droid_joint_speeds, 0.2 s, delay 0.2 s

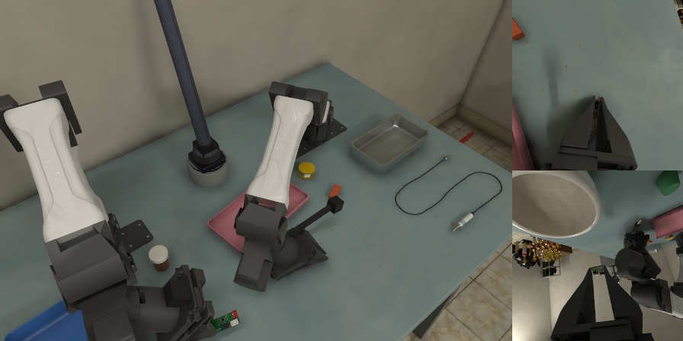R joints -9 0 110 56 38 -72, 381 -239 131, 26 76 -60, -94 33 2, 21. L joints 56 51 67 82 115 -51, 353 50 16, 18 49 -85, 93 -37 -2, 9. Camera 640 -346 753, -55 42 -72, 61 79 0

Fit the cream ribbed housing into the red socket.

[0.00, 0.00, 0.00, 0.00, 0.00, 0.00, 0.86, 0.00, 0.00, 0.00, -0.01, 0.01, 0.00, 0.71]
